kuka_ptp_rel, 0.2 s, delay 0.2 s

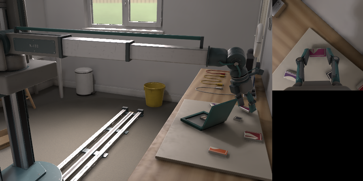R joints -6 89 284 290 15 -70 -40, 1144 174 41, 29 28 -91, 69 -73 0, 52. Torso joints 582. Base. Camera 1078 -902 440, -35 88 -32, 93 37 0

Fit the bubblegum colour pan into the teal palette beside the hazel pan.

PTP_REL {A1 -1.20, A2 0.33, A3 -9.4, A4 -9.5, A5 -10.28, A6 -1.54, A7 26.02}
GRIP(46.6)
